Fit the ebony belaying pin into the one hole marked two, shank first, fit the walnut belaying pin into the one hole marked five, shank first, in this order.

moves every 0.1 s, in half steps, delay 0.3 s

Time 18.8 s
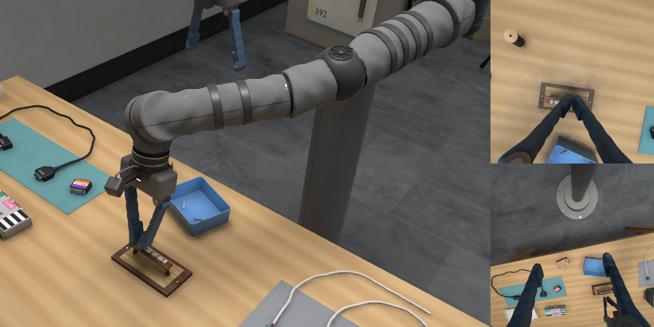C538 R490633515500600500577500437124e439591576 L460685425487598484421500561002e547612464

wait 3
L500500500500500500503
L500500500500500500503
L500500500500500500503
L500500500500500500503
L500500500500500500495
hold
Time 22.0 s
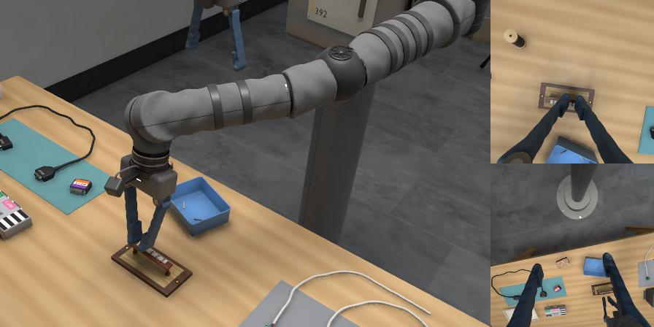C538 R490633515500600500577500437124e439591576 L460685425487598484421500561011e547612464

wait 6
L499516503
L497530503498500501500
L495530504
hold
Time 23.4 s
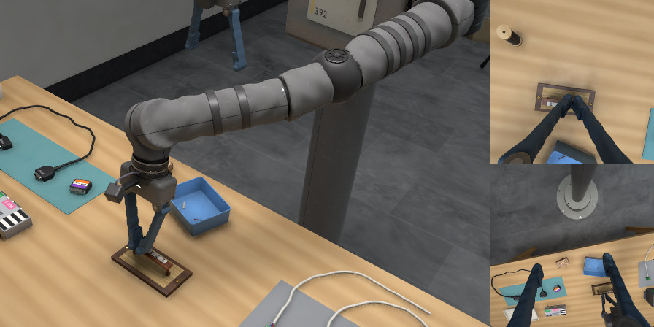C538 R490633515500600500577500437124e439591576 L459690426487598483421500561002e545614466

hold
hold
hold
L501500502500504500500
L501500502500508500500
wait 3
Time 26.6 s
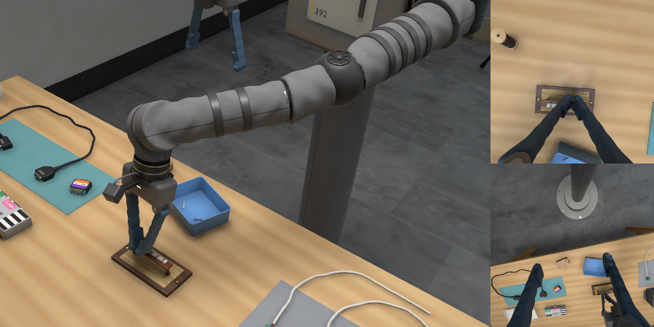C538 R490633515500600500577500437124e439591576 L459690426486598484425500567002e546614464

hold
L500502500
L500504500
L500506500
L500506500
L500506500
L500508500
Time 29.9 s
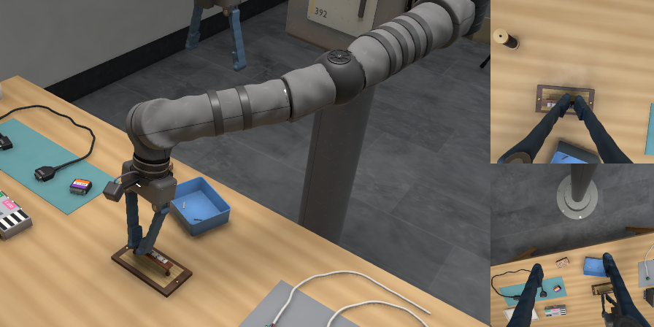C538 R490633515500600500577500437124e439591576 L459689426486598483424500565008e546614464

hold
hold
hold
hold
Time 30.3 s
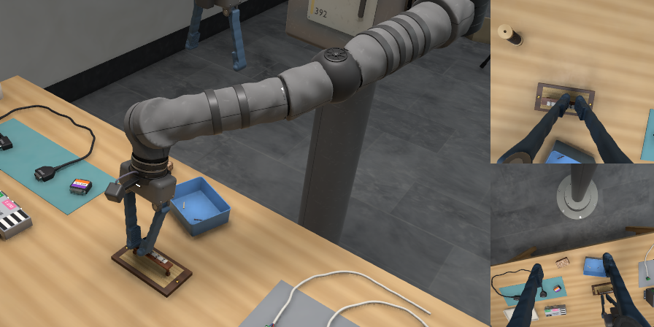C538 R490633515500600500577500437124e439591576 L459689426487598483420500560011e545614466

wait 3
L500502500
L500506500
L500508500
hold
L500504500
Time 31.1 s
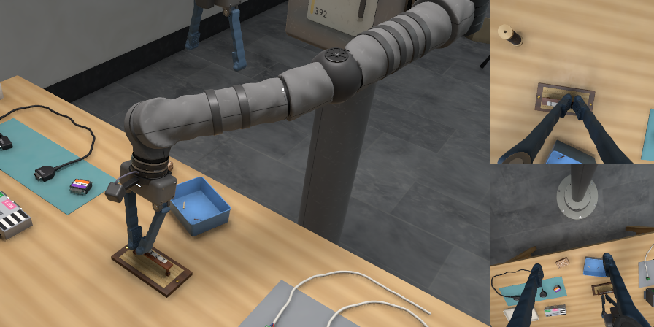C538 R490633515500600500577500437124e439591576 L459689426487598483420500561004e545614465

hold
hold
hold
hold
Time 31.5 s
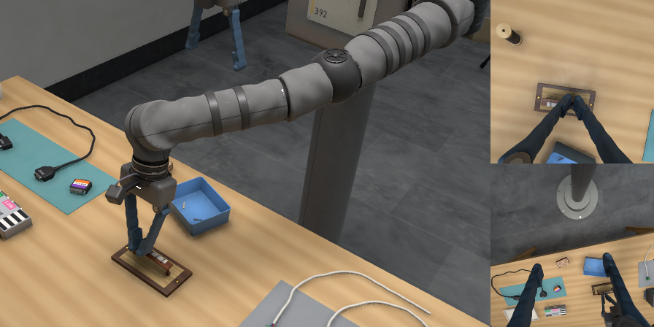C538 R490633515500600500577500437124e439591576 L459690426487598483420500561004e545614466

hold
L500502500
hold
L500504500
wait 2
L500502500
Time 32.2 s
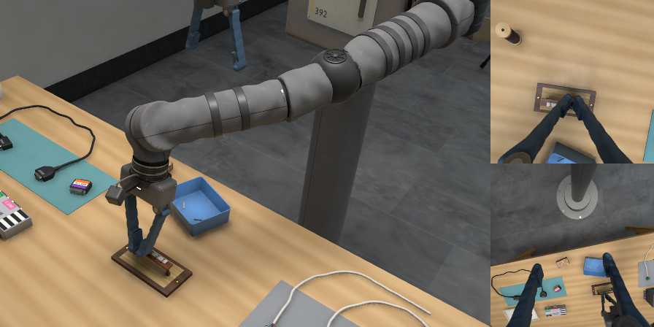C538 R490633515500600500577500437124e439591576 L459691426487598483420500561004e545614466

L500504500
hold
hold
hold
hold
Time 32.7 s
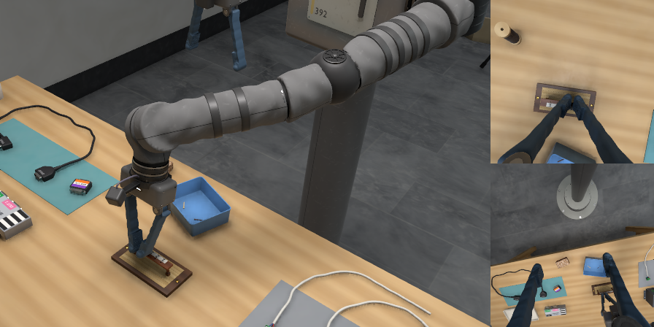C538 R490633515500600500577500437124e439591576 L459691426487598483420500561004e545615466

hold
hold
hold
L500504500
hold
hold
L499506498
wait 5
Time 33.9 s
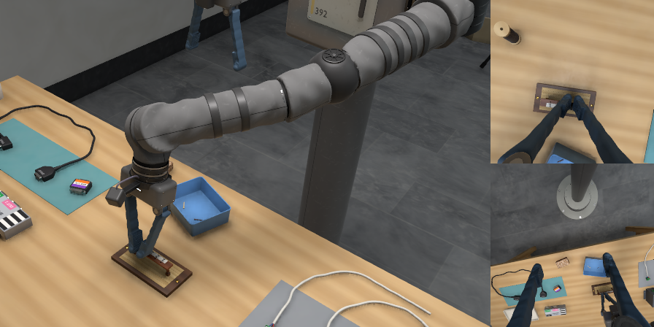C538 R490632515500600500577500437124e439591576 L459691426487598483420500561004e545615467

L500504500
L500502500
hold
L500500500
hold
L500498500
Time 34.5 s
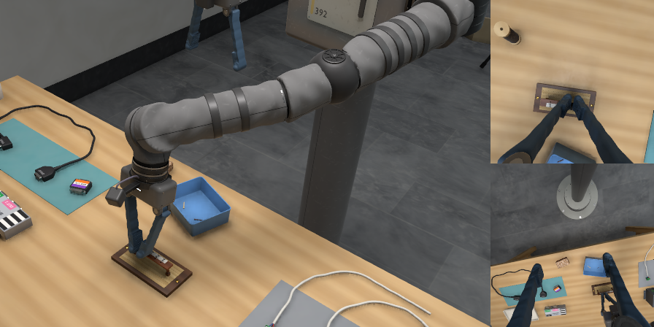C538 R490633515500600500577500437124e439591576 L459691426487598483420500561004e545615467

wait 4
L499498498
L500496500
hold
L500498500
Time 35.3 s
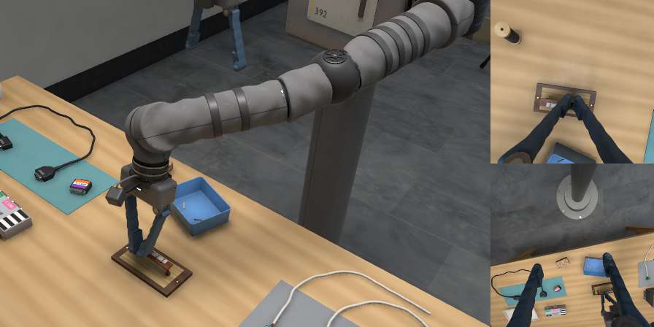C538 R490633515500600500577500437124e439591576 L459691426487598483420500561004e545615466

hold
hold
hold
hold
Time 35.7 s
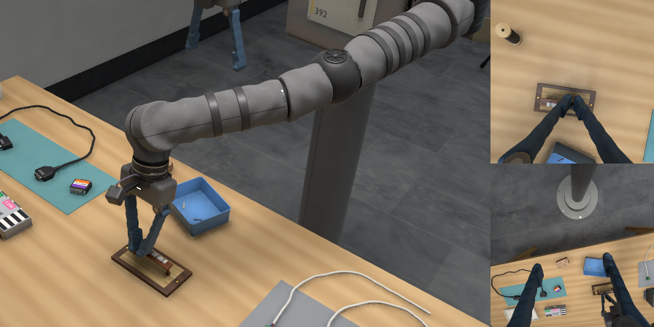C538 R490633515500600500577500437124e439591576 L459691426487598483420500561004e545614466

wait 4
L500496500500500500505
L500490500498500501500
L499488498493498504500
L499492498486496509500
L499496498484496514500
L500500500484496514500
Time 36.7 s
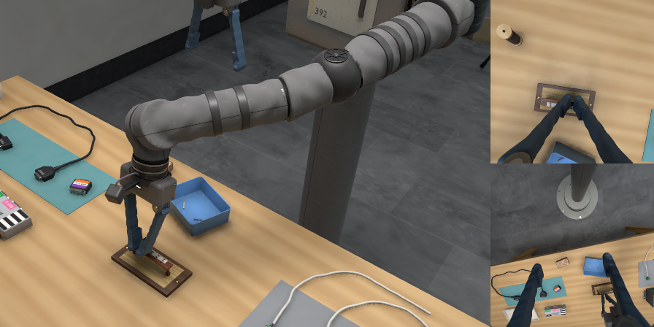C538 R490633515500600500577500437124e439591576 L459690426487597482420500561007e545614466

L500502500489498510500
hold
hold
hold
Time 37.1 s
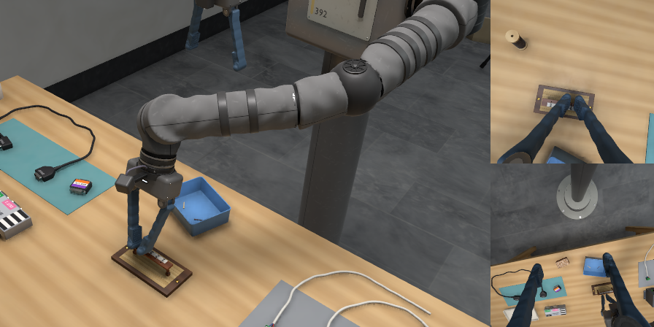C538 R490633515500600500577500437124e439591576 L459689425480594472419500558008e553615458

L500500500500500500503
L500500500500500500503
L500500500500500500503
L500500500500500500503
L500500500500500500503
L500500500500500500496
hold
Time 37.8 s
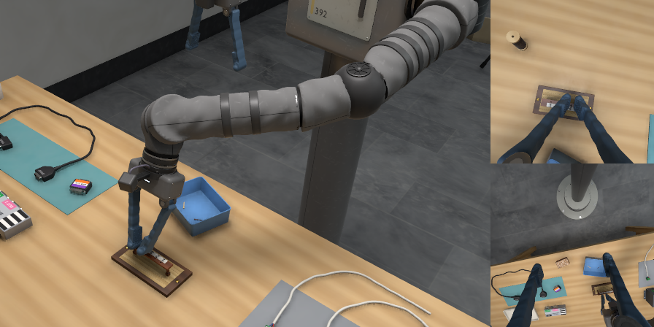C538 R490633515500600500577500437124e439591576 L459689425479593471419500558008e555616456

hold
hold
hold
hold
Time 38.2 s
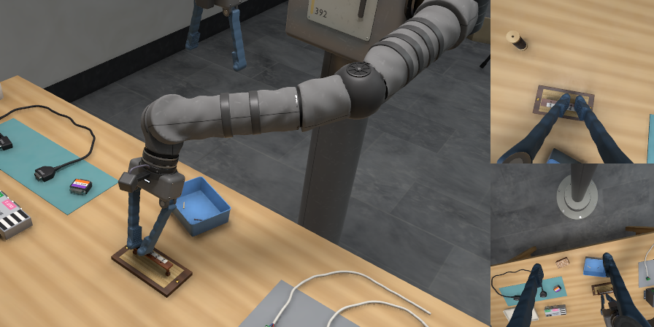C538 R490633515500600500577500437124e439591576 L459689425479593471419500558005e555616456

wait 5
L501502502
L503504501
L503504501
hold
L500502500
L500504500
hold
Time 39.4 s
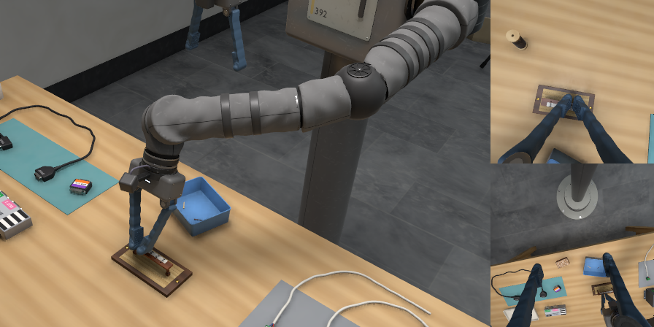C538 R490633515500600500577500437124e439591576 L459690426479593471419500558003e555616456

hold
hold
hold
hold
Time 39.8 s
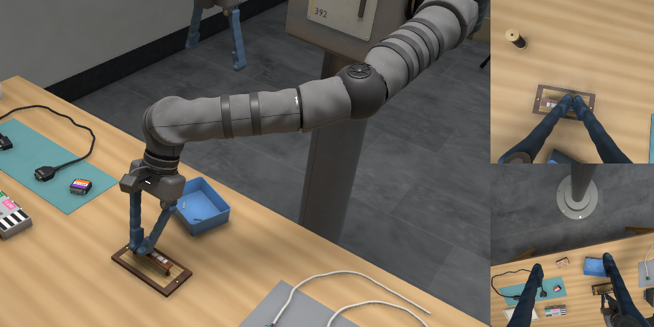C538 R490633515500600500577500437124e439591576 L460690426479593471419500558003e555616456

hold
L500500500500498500500
hold
L500500500500496500500
hold
hold
L500500500500498500500
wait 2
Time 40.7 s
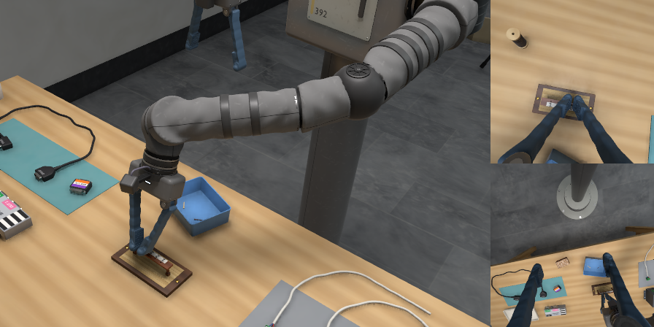C538 R490633515500600500577500437124e439591576 L460690426480593471418500557003e554616456

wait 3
L500504500
hold
L500506500
L500504500
L500506500
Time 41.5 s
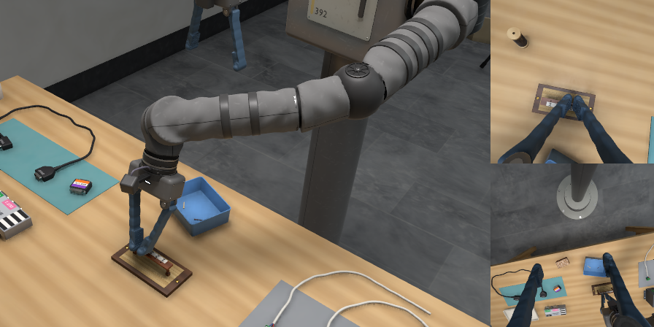C538 R490633515500600500577500437124e439591576 L460691426480593470417500556003e554616456

hold
L500506500500500500497
hold
hold
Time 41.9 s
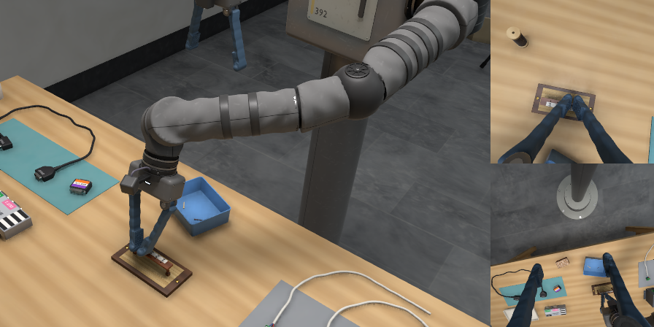C538 R490633515500600500577500437124e439591576 L459691426480593470417500556002e554616457

hold
hold
hold
L500500500500500500503
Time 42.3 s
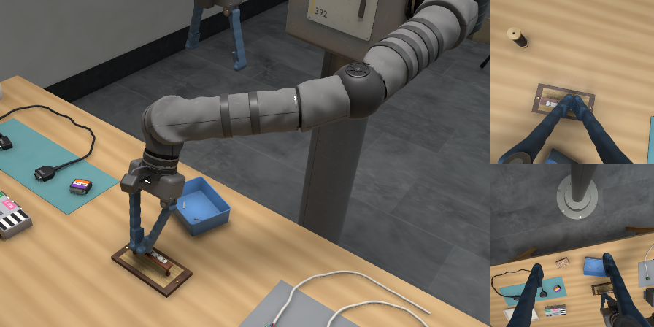C538 R490632515500600500577500437124e439591576 L459690426480593470417500556000e554616456

L500494500
L500492500
hold
hold
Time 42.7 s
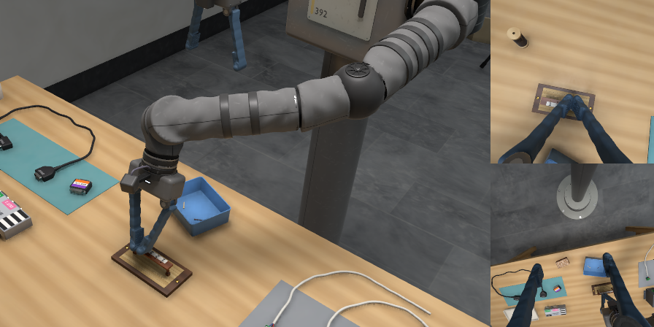C538 R490633515500600500577500437124e439591576 L459690426480593470417500556000e554616456

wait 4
L499500498500502500503
L499502498500504500503
L499502498500504500503
L500504500500502500503
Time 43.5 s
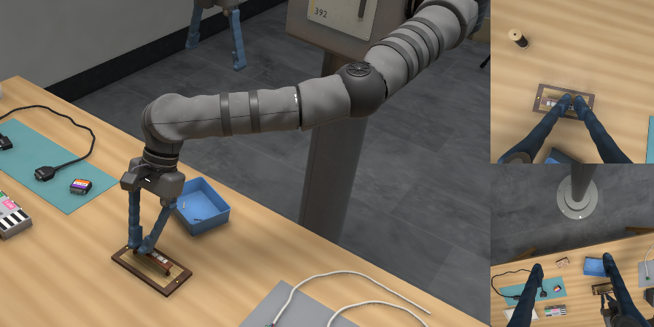C538 R490633515500600500577500437124e439591576 L459689426480593470417500556008e555615456

L498502501500500500503
L500504500500500500496
hold
hold
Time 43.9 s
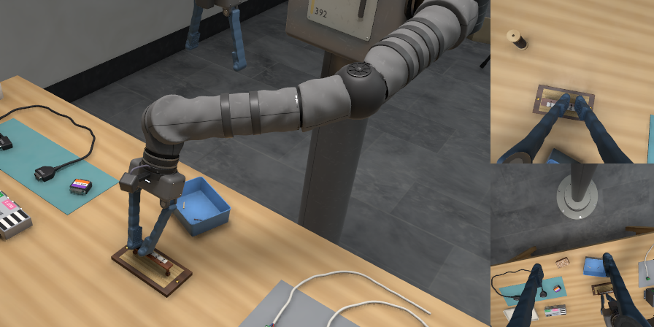C538 R490633515500600500577500437124e439591576 L459690426479593471418500558011e555616456

L500502500
hold
hold
hold
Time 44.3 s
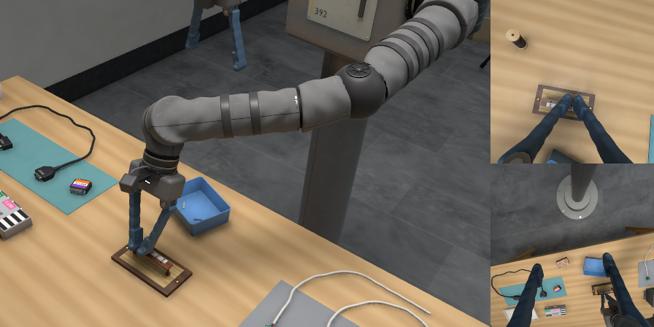C538 R490633515500600500577500437124e439591576 L459690425479593471418500558005e555616456

hold
hold
L500502500
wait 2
L500502500
L500504500
hold
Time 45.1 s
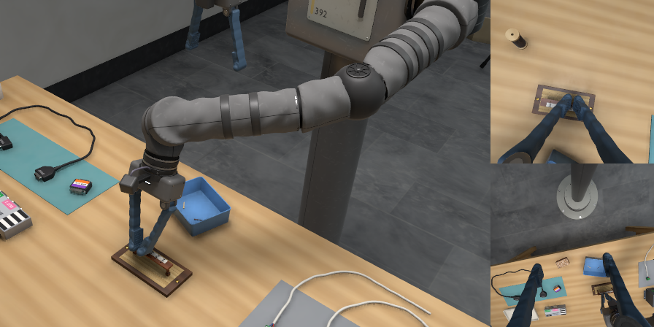C538 R490633515500600500577500437124e439591576 L459690426479593471418500558004e555616456

hold
L500502500
hold
L500504500
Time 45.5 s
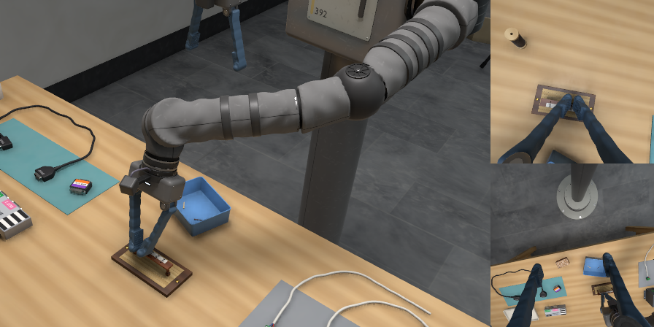C538 R490633515500600500577500437124e439591576 L459691426479593471418500558004e555616456

hold
hold
L500502500500500500495
hold
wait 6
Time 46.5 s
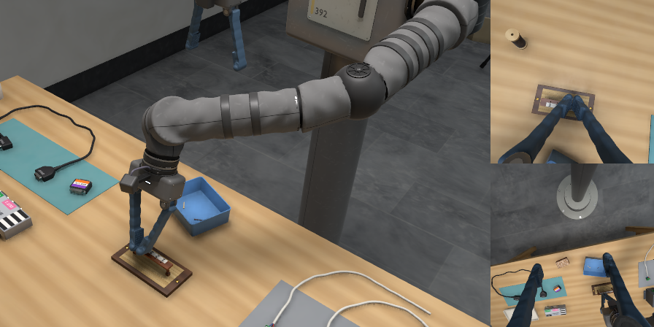C538 R490632515500600500577500437124e439591576 L459690426479593470418500558000e555616456

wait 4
L500504500500500500510
L500498500500500500503
L500496500
L499492498
hold
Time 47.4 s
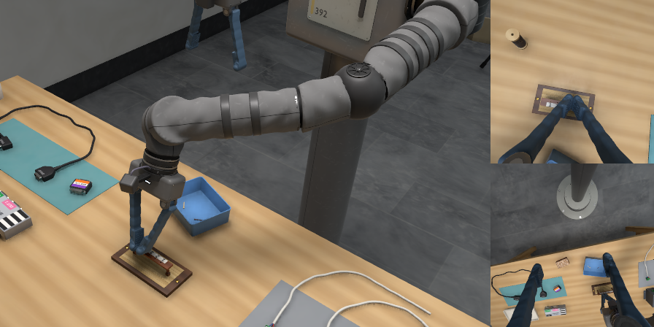C538 R490632515500600500577500437124e439591576 L459690426479593471418500558000e555616456

hold
hold
hold
hold
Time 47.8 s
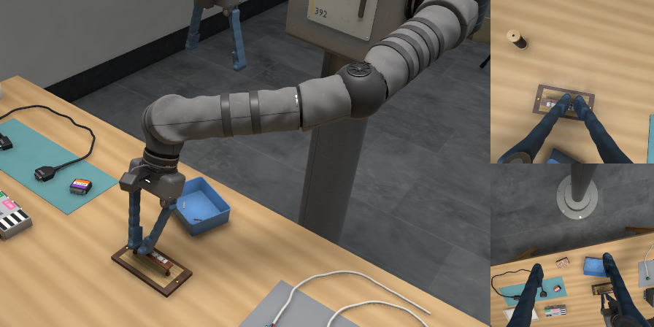C538 R490633515500600500577500437124e439591576 L459689426479593471418500558008e555615456

hold
L500502500500500500503
L500502500500500500503
L500502500500500500503
L501500502500500500503
L501500502500500500496
L500500500
hold
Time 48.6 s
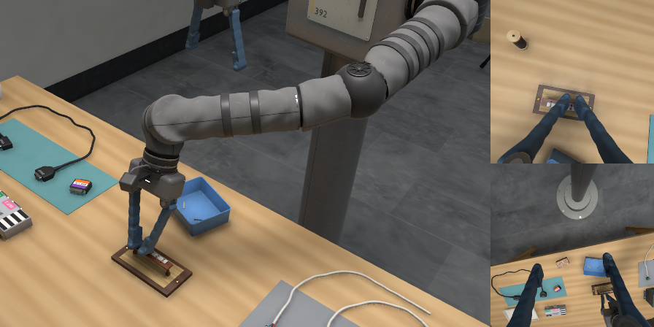C538 R490633515500600500577500437124e439591576 L459689425479593471418500558011e555615456

hold
hold
hold
hold
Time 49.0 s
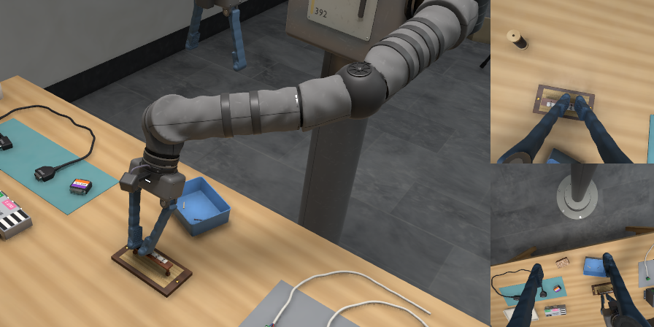C538 R490633515500600500577500437124e439591576 L459689426479593471418500558005e555615456

L500500500500500500505
hold
hold
hold
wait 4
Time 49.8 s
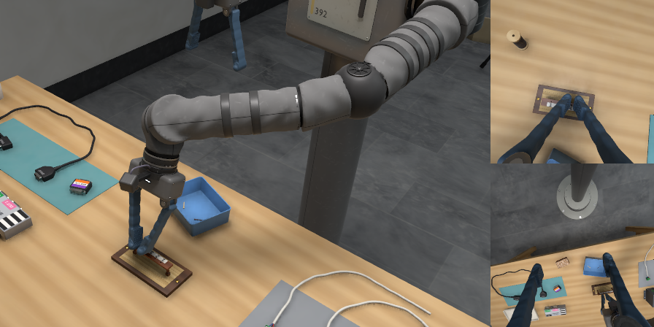C538 R490633515500600500577500437124e439591576 L459689426479593471418500558007e555615456

hold
L500500500500500500503
L500500500500500500503
L500500500500500500503
hold
L500500500500500500496
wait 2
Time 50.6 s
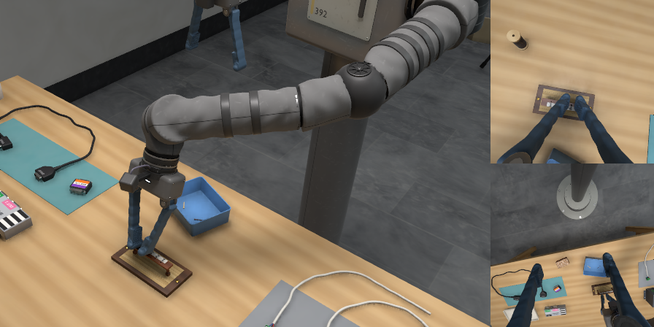C538 R490633515500600500577500437124e439591576 L459689426479593471418500558011e555615456

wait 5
L500502500
hold
hold
L500502500
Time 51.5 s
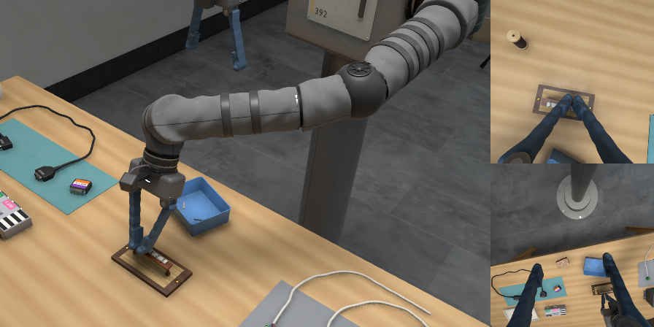C538 R490633515500600500577500437124e439591576 L459689426479593471418500558003e555615456

L500504500
hold
hold
hold
hold
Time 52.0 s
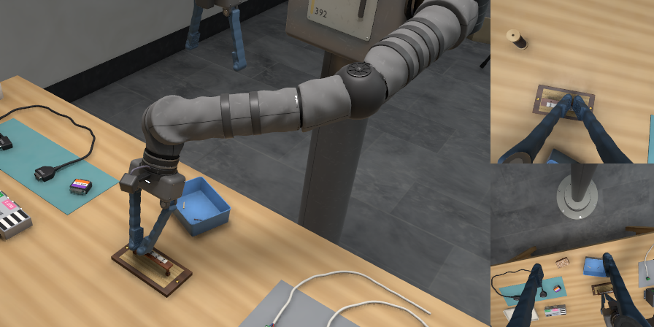C538 R490633515500600500577500437124e439591576 L459690425479593471418500558003e555616456

hold
hold
hold
L500500500500498500500
hold
L498500501500496500500
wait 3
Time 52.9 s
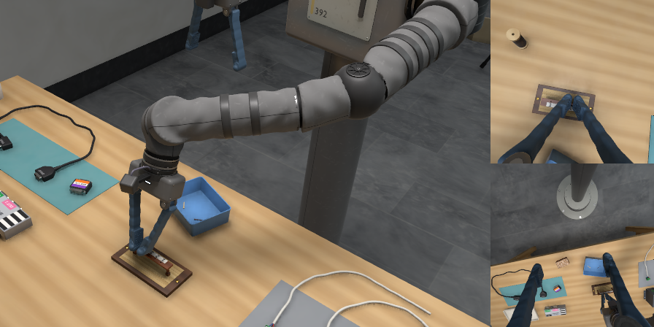C538 R490633515500600500577500437124e439591576 L459690426479593470418500557003e555616456

L502500499
hold
hold
hold
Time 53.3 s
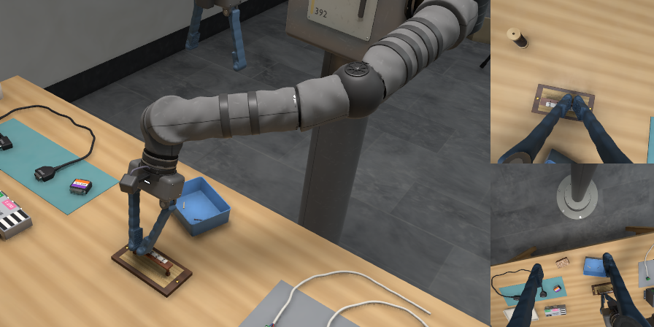C538 R490633515500600500577500437124e439591576 L459690426480593470417500556003e554616457

L498500501
hold
hold
hold
hold
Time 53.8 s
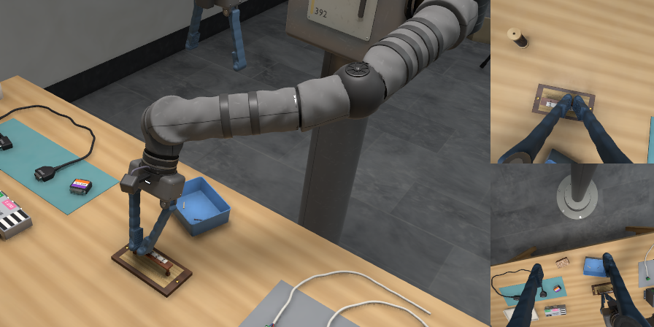C538 R490633515500600500577500437124e439591576 L459690426480593470417500556003e554616456

hold
L502500499
hold
hold
hold
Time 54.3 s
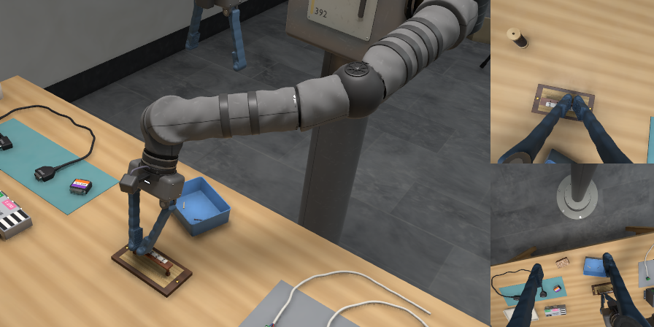C538 R490633515500600500577500437124e439591576 L459690426480593470417500556003e554616457

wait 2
L500502500
L500506500
L500510500
L500510500
L500506500
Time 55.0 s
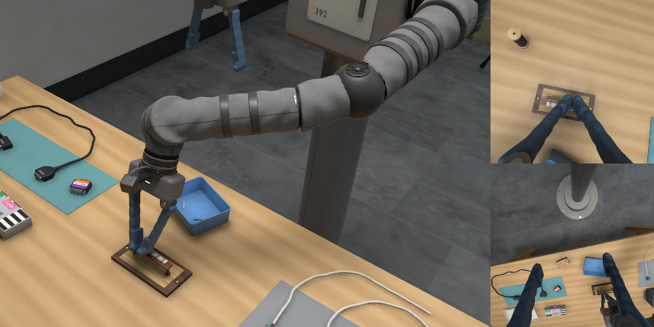C538 R490633515500600500577500437124e439591576 L459690425480593470417500556003e554616456

L500502500500500500497
L500498500
L500496500
L500494500
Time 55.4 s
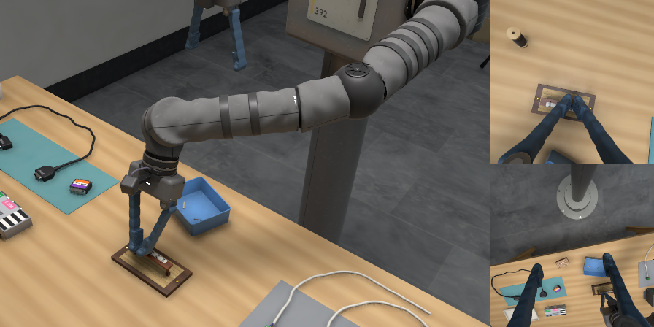C538 R490633515500600500577500437124e439591576 L459691426480593470417500556003e554616457

L500494500
L500496500500500500507
L500494500
hold
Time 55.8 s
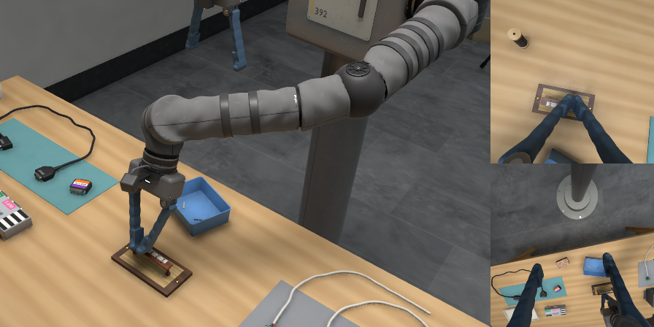C538 R490633515500600500577500437124e439591576 L459690426480593470417500556000e554616456

hold
hold
hold
hold
